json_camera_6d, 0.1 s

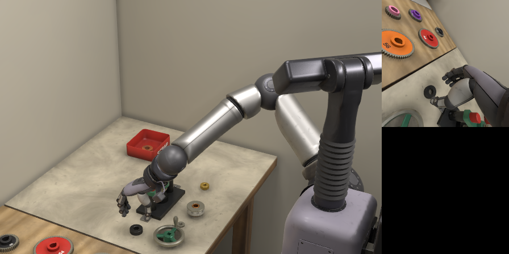R -141 222 1544, -1 87 48, -95 -16 28, 46, tips 13 10 105, 17 69 106, 3 68 105, -10 68 102. Base. Camera 1848, 1 -88 -48
{"arm": {"position": [-0.141, 0.222, 1.544], "rotation": [-0.326, 0.456, -0.828, -0.946, -0.164, 0.281], "gripper": 0.046, "thumb": [0.013, 0.010, 0.105], "index": [0.017, 0.069, 0.106], "middle": [0.003, 0.068, 0.105], "ring": [-0.010, 0.068, 0.102]}, "base": [0.000, 0.000, 0.000]}

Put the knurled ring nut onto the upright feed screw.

{"arm": {"position": [-0.141, 0.246, 1.558], "rotation": [-0.324, 0.456, -0.829, -0.946, -0.163, 0.280], "gripper": 0.047, "thumb": [0.013, 0.010, 0.105], "index": [0.017, 0.069, 0.106], "middle": [0.003, 0.069, 0.105], "ring": [-0.010, 0.068, 0.102]}, "base": [0.000, 0.000, 0.000]}
